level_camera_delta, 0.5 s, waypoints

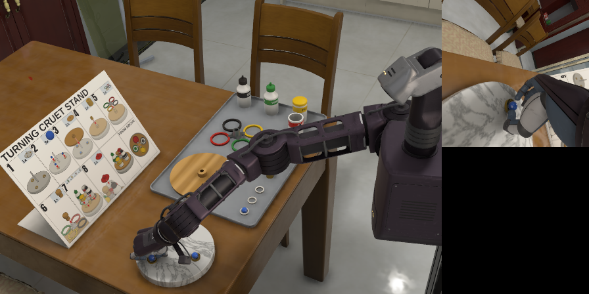R -266 1083 872, -4 94 34, -99 -1 -11, 12, tips 15 22 90, 15 57 92, 6 37 59, -9 34 52, -18 33 48. Base. Camera 1901, -6 65 76, 100 9 0

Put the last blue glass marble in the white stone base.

R529439488495488497499t500500500i500499499m500500502r500500503l501500502 B500500500
